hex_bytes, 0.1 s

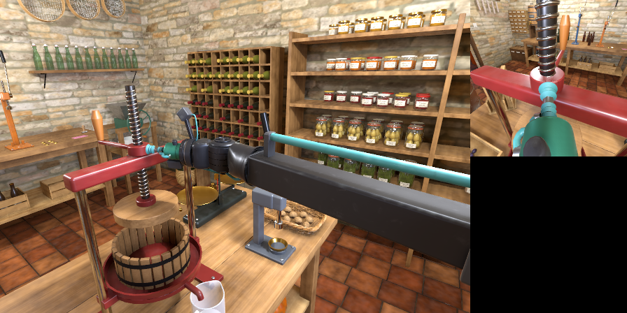R -218 184 626, -97 -2 25, 25 -24 94, 0. Camera 1403, -1 32 95, 100 2 0

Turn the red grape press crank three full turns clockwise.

8057EC7F976D7DB7FEFFF
